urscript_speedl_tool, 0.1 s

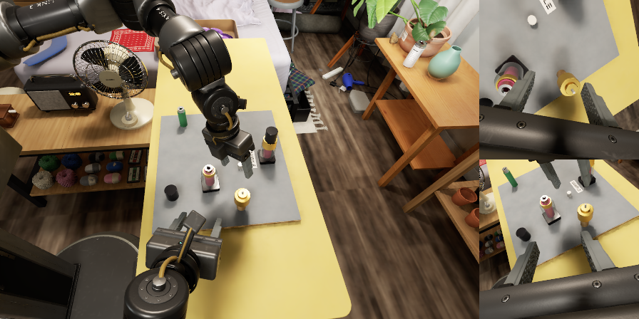R -57 481 190, 13 61 78, 99 0 -16, 60. L 15 528 356, 23 97 -9, 76 -23 -61, 67. Base. Camera 666, 4 81 58, 100 -4 0

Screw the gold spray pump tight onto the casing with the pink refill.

speedl(in_tool([0.000, 0.000, 0.000, 0.00, 0.00, 0.00]), a=5) # right
rq_move(104) # right
speedl(in_tool([-0.095, 0.082, 0.040, 0.56, 0.01, -1.53]), a=5) # left
rq_move(92) # left
set_base([0.000, 0.000, 0.00])
